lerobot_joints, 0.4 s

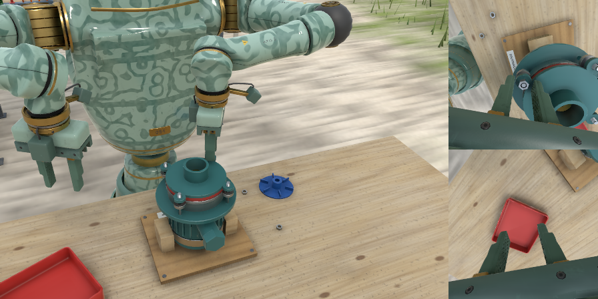R joints 117 53 -102 110 -113 108 -127, 457 -253 243, -1 0 -100, 53 85 -1, 42. L joints 108 23 -97 112 128 -100 1, 407 49 202, 1 0 -100, 88 -47 1, 26. Torso joints 311. Base. Camera 1072 -221 720, -74 34 -58, 39 92 4
{"right_j1.pos": 117.0, "right_j2.pos": 53.0, "right_j3.pos": -102.4, "right_j4.pos": 110.2, "right_j5.pos": -113.0, "right_j6.pos": 108.4, "right_j7.pos": -127.2, "right_grip.pos": 38, "left_j1.pos": 108.2, "left_j2.pos": 22.7, "left_j3.pos": -97.0, "left_j4.pos": 112.0, "left_j5.pos": 127.6, "left_j6.pos": -100.4, "left_j7.pos": 1.4, "left_grip.pos": 24, "t1.pos": 310.8, "forward.pos": 0.0, "left.pos": 0.0, "turn_left.pos": 0.0}

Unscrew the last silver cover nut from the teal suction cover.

{"right_j1.pos": 117.1, "right_j2.pos": 53.0, "right_j3.pos": -102.4, "right_j4.pos": 110.2, "right_j5.pos": -113.0, "right_j6.pos": 108.4, "right_j7.pos": -127.3, "right_grip.pos": 38, "left_j1.pos": 99.3, "left_j2.pos": 22.9, "left_j3.pos": -87.4, "left_j4.pos": 111.7, "left_j5.pos": 128.3, "left_j6.pos": -112.7, "left_j7.pos": -45.7, "left_grip.pos": 24, "t1.pos": 310.6, "forward.pos": 0.1, "left.pos": 0.0, "turn_left.pos": 0.0}
